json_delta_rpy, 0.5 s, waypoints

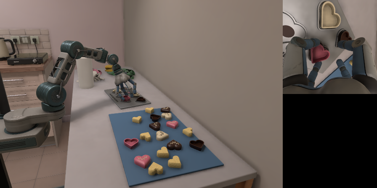R 684 154 59, 36 -24 -90, 15 -94 31, 74, tips 0 -50 158, 43 0 156, 0 42 156, -50 0 157. Base. Camera 394 -1010 517, 29 89 -35, 95 -30 1

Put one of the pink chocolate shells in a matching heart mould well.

{"arm": {"position": {"x": 0.2, "y": -0.2, "z": -6.0}, "rotation": {"roll": 0.1, "pitch": -0.1, "yaw": 0.0}, "grip": 0.44, "thumb": {"thumb_x": 0.0, "thumb_y": 3.2, "thumb_z": -0.2}, "index": {"index_x": -0.1, "index_y": 0.0, "index_z": 0.4}, "middle": {"middle_x": 0.0, "middle_y": 0.6, "middle_z": -0.3}, "ring": {"ring_x": 5.3, "ring_y": 0.0, "ring_z": -0.5}}}
